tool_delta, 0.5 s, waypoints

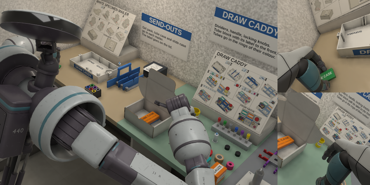R 270 967 1158, 4 100 7, 59 -8 81, 64, tips 21 16 153, 30 100 155, 5 100 155. L -489 1092 1895, 0 100 2, -12 2 -99, 31, tips 21 -30 154, 30 -80 155, 6 -82 154. Base. Camera 1963, 4 56 83, 100 -7 0

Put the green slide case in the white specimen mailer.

R501501500500500500500t500500500i500500500m500500500 L499498465501500500483t501482496i500510497m500504498 B500500500
